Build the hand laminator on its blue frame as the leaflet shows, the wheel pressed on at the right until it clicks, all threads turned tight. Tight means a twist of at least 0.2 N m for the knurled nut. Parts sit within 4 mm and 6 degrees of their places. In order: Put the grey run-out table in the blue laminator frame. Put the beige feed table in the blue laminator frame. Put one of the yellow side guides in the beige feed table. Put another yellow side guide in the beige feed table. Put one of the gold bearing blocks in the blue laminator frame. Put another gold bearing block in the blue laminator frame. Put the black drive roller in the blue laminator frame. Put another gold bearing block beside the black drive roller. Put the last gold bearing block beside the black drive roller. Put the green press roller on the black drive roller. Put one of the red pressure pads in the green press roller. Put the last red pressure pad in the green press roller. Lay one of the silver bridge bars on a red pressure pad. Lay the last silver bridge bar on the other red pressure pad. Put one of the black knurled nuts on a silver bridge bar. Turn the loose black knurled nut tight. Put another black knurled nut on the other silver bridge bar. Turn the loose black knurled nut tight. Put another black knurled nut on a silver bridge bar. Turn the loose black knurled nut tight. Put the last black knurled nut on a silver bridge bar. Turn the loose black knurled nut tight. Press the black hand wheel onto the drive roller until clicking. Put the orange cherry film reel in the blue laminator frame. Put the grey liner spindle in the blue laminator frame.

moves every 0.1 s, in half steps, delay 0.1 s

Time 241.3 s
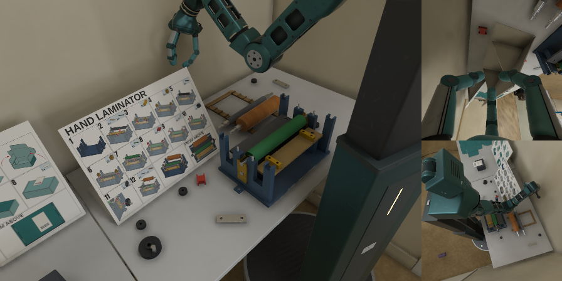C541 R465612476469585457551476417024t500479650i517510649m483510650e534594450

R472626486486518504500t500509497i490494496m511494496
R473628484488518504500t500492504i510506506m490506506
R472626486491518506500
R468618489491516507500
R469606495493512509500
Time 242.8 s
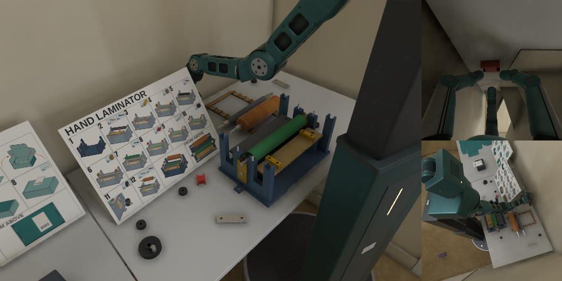C541 R451663473452574453534467412038t500467652i527516653m484509653e535596446

hold
R500500500
hold
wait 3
R498514500500496500500
R496526501498494500500
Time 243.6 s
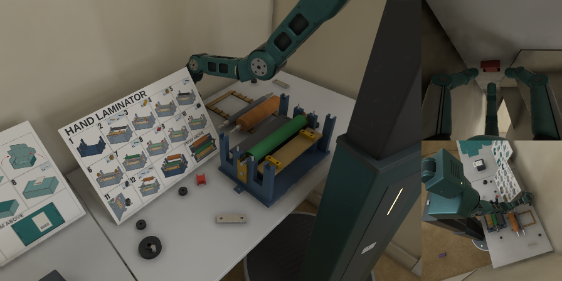C541 R451664473453574452535466413040t500463652i532518652m489506652e534595447

R498520502
hold
R500502500t500499501
Rt500498501
Ri491495500
Rt500511500i489494501
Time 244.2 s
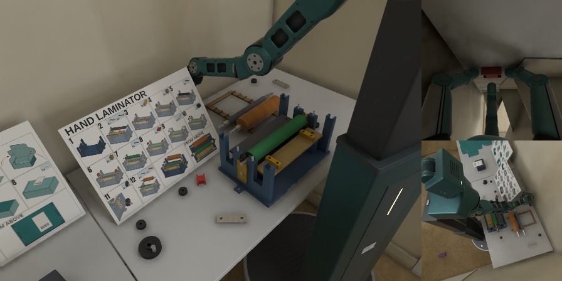C541 R451666474453574451537466413039t500465652i532518652m489506652e532593448

Rt500515502i489494501
Ri489494500
hold
Rt500504500i492495498
Rt500505499i489494496
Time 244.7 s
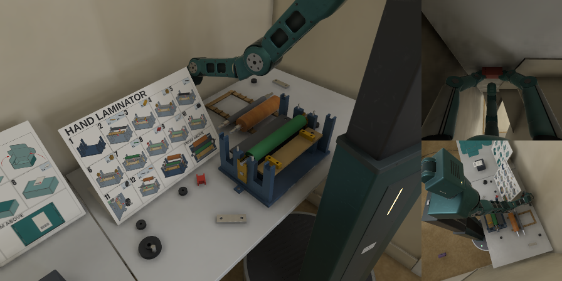C541 R451666474454574451537466413021t500477655i519511654m489506652e532593448

Ri486492494
Rt500505499i485491493
Ri484491492
Ri484491491
Ri486492491
